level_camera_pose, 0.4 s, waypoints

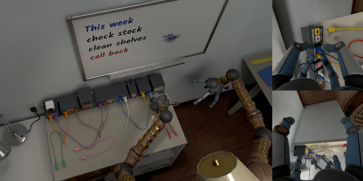R 532 1661 870, -50 86 -6, -52 -36 -77, 195, tips 0 -110 179, 109 0 179, 0 109 179, -109 0 179. L 210 1654 847, -12 60 79, 78 55 -30, 40, tips 0 30 179, 30 1 179, 0 -30 179, -31 -1 179. Base. Camera 1755, 4 88 47, 100 -4 0
R633915467450586494448464423195t500500500i500500500m500500500r500500500 L552913462488560579578555470040t500500500i500500500m500500500r500500500 B500500500

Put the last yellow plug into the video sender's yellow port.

R633915467450587494447465423195 L569918460491561578575556465041t500499500i501500500m500499500r500500501
